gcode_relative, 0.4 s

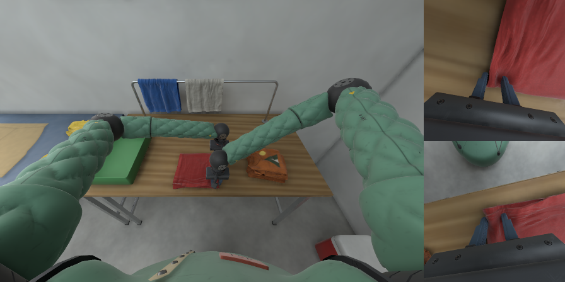R 509 -24 17, 0 5 -100, -1 100 5, 31. L 695 -40 17, 0 4 -100, -1 100 4, 30. Base. Head 0 46. Camera 144 -1 730, 69 0 -73, 0 -100 0

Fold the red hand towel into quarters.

T1 G91 G1 X0.0 Y2.6 Z0.6 A-0.3 B0.0 C0.0 S24.6
T2 G91 G1 X0.2 Y2.5 Z0.2 A-0.2 B0.0 C0.1 S23.6
